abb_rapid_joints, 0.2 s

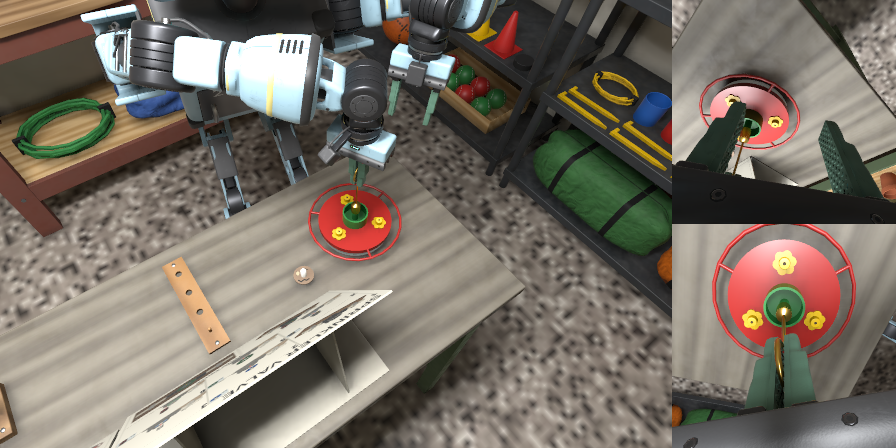R joints 155 -9 -113 64 -48 82 114, 513 94 172, 0 1 -100, -77 -64 0, 3. L joints 149 63 -87 123 -69 91 -162, 426 246 210, 18 -18 -97, 71 70 0, 62. Torso joints 327. Base. Camera 1002 -168 833, -51 23 -83, 39 92 1
T_ROB_R: MoveAbsJ [154.8,-9.0,-112.9,64.4,-48.4,81.6,114.2], vmax, fine, tool0;
T_ROB_R: g_MoveTo 3.4;
T_ROB_L: MoveAbsJ [148.7,62.9,-86.9,123.1,-69.4,91.2,-162.3], vmax, fine, tool0;
T_ROB_L: g_MoveTo 62.1;
Set_torso [326.7];
Set_base [0.0,0.0,0.0];

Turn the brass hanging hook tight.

T_ROB_R: MoveAbsJ [154.0,-8.8,-112.1,64.5,-49.5,81.9,109.1], vmax, fine, tool0;
T_ROB_R: g_MoveTo 43.4;
